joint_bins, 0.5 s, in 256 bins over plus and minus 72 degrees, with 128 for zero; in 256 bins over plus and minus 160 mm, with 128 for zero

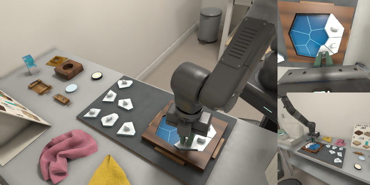R joints -14 41 92 0 47 159, 537 50 852, 0 0 -100, -57 82 0, 11. Torso joints 421. Base. Camera 787 331 1386, -29 -68 -67, -88 47 -10

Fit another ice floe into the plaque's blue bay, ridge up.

128 129 128 128 127 128 58 128 128 128 128
